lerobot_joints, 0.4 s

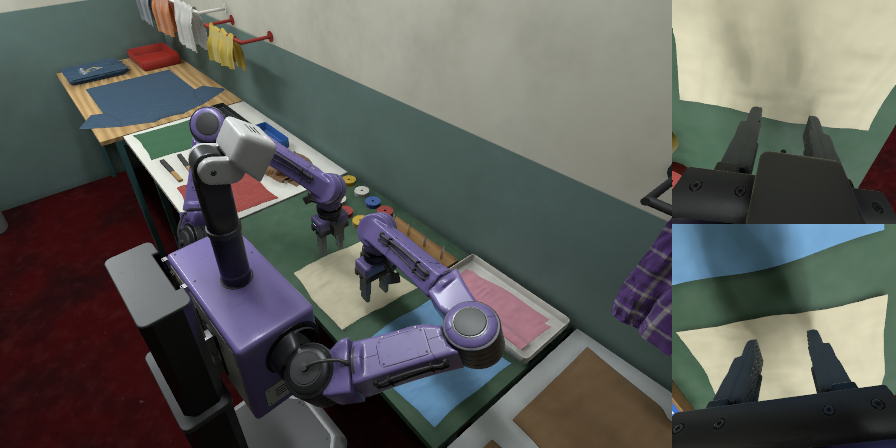R joints 116 40 80 123 -38 -103 29, 369 -82 53, 0 0 -100, -100 10 0, 48. L joints 155 28 39 123 -24 -71 -19, 388 126 53, 0 0 -100, -100 9 0, 46. Torso joints 543. Base. Camera -153 -616 887, 47 62 -63, 78 -62 -3
{"right_j1.pos": 115.8, "right_j2.pos": 39.7, "right_j3.pos": 80.2, "right_j4.pos": 123.3, "right_j5.pos": -37.6, "right_j6.pos": -102.7, "right_j7.pos": 28.5, "right_grip.pos": 51, "left_j1.pos": 154.7, "left_j2.pos": 27.9, "left_j3.pos": 39.2, "left_j4.pos": 123.4, "left_j5.pos": -23.7, "left_j6.pos": -71.2, "left_j7.pos": -19.3, "left_grip.pos": 49, "t1.pos": 543.0, "forward.pos": 0.0, "left.pos": 0.0, "turn_left.pos": 0.0}

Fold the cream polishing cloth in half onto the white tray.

{"right_j1.pos": 113.0, "right_j2.pos": 40.1, "right_j3.pos": 78.4, "right_j4.pos": 125.4, "right_j5.pos": -43.0, "right_j6.pos": -99.6, "right_j7.pos": 27.8, "right_grip.pos": 48, "left_j1.pos": 152.7, "left_j2.pos": 26.6, "left_j3.pos": 37.7, "left_j4.pos": 126.0, "left_j5.pos": -28.3, "left_j6.pos": -65.4, "left_j7.pos": -18.4, "left_grip.pos": 49, "t1.pos": 543.0, "forward.pos": 0.0, "left.pos": 0.0, "turn_left.pos": 0.0}
